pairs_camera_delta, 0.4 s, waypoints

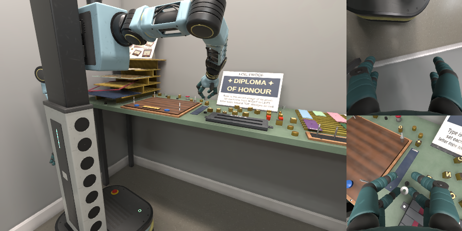R 173 -116 953, -6 53 85, 100 -1 8, 27, tips 18 -22 131, 19 22 131, -19 14 131, -19 -14 131. L -676 274 1112, -13 98 14, -60 3 -80, 112, tips 19 66 131, 19 -66 131, -19 -66 131, -19 66 131. Base. Camera 1074, 2 -96 -29

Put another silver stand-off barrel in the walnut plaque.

R: position x=-133 y=+7 z=+8 rotation rx=+0.8 ry=-16.8 rz=-4.5 grip=+1 thumb thumb_x=+0 thumb_y=+0 thumb_z=+0 index index_x=+0 index_y=+0 index_z=+0 middle middle_x=+0 middle_y=-7 middle_z=-2 ring ring_x=+0 ring_y=+7 ring_z=-3 | L: position x=+0 y=+0 z=+0 | base forward=+0 left=+0 turn_left=+0.0
